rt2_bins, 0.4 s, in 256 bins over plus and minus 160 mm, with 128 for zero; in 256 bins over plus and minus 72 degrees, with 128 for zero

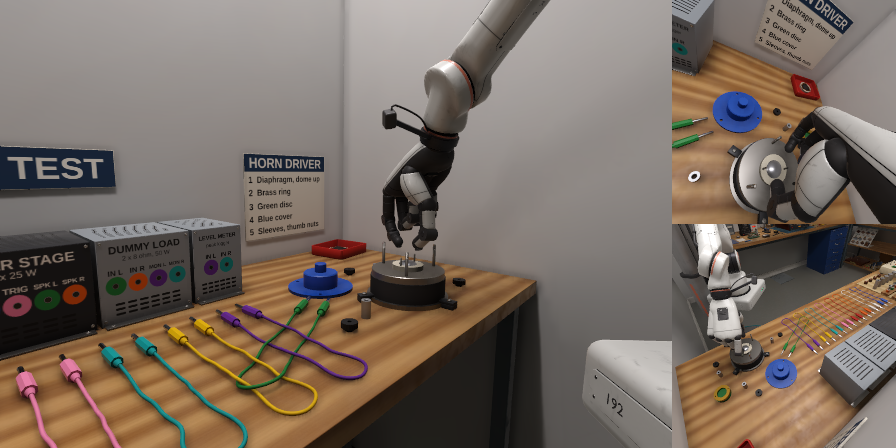R 314 -434 898, -5 14 -99, 36 -92 -15, 34, tips 22 28 162, 22 103 161, 9 64 91, -15 60 80, -32 59 73. Base. Camera 422 260 1038, 4 -99 -14, -100 -4 0

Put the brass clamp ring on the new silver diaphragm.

0 128 128 155 128 128 128 192 129 129 127 128 129 128 128 127 136 128 127 134 128 127 132 128 128 128
